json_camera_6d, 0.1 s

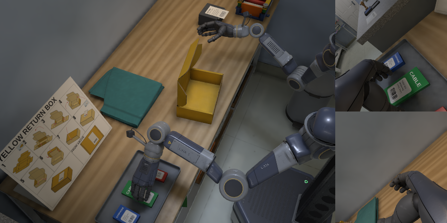R 175 -360 1555, -86 49 -13, -47 -69 54, 75, tips 15 2 125, 21 92 126, 4 91 125, -12 92 122, -27 90 109. L -93 275 1228, 1 63 77, 46 -69 56, 78, tips 15 0 125, 21 -93 126, 4 -93 125, -13 -93 122, -27 -92 108. Base. Camera 2008, -1 -61 -79
{"right": {"position": [0.175, -0.360, 1.555], "rotation": [-0.172, -0.531, -0.830, -0.473, -0.695, 0.542], "gripper": 0.075, "thumb": [0.015, 0.002, 0.125], "index": [0.021, 0.092, 0.126], "middle": [0.004, 0.091, 0.125], "ring": [-0.012, 0.092, 0.122], "little": [-0.027, 0.090, 0.109]}, "left": {"position": [-0.093, 0.275, 1.228], "rotation": [-0.888, -0.350, 0.299, 0.460, -0.689, 0.559], "gripper": 0.078, "thumb": [0.015, 0.000, 0.125], "index": [0.021, -0.093, 0.126], "middle": [0.004, -0.093, 0.125], "ring": [-0.013, -0.093, 0.122], "little": [-0.027, -0.092, 0.108]}, "base": [0.000, 0.000, 0.000]}

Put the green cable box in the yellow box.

{"right": {"position": [0.175, -0.360, 1.555], "rotation": [-0.171, -0.532, -0.829, -0.473, -0.694, 0.543], "gripper": 0.075, "thumb": [0.015, 0.002, 0.125], "index": [0.021, 0.091, 0.125], "middle": [0.004, 0.091, 0.125], "ring": [-0.012, 0.092, 0.122], "little": [-0.028, 0.094, 0.107]}, "left": {"position": [-0.102, 0.285, 1.231], "rotation": [-0.888, -0.358, 0.290, 0.461, -0.687, 0.561], "gripper": 0.077, "thumb": [0.015, 0.000, 0.125], "index": [0.021, -0.093, 0.126], "middle": [0.004, -0.093, 0.126], "ring": [-0.013, -0.093, 0.122], "little": [-0.028, -0.094, 0.107]}, "base": [0.000, 0.000, 0.000]}
